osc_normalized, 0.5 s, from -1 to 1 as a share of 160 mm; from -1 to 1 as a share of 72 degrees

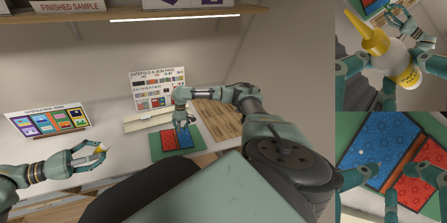R 386 -286 89, -28 9 -96, 22 98 2, 36, tips 0 -26 147, 23 13 146, -23 13 147. L 359 106 257, 4 -94 -34, 99 0 12, 35, tips 0 34 146, 18 -11 144, -17 -13 144. Base. Head -29 49. Camera 94 -38 686, 58 -31 -75, -48 -88 0

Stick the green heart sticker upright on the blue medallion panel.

[-0.036, -0.032, 0.012, 0.186, -0.129, 0.034, 0.49, 0.000, 0.000, -0.006, 0.000, 0.000, 0.000, 0.000, 0.000, 0.000, 0.000, 0.000, 0.000, 0.000, 0.000, 0.000, 0.72, 0.000, 0.000, 0.000, 0.000, 0.000, 0.000, 0.000, 0.000, 0.000, 0.000, 0.000, 0.000, 0.000, 0.000]
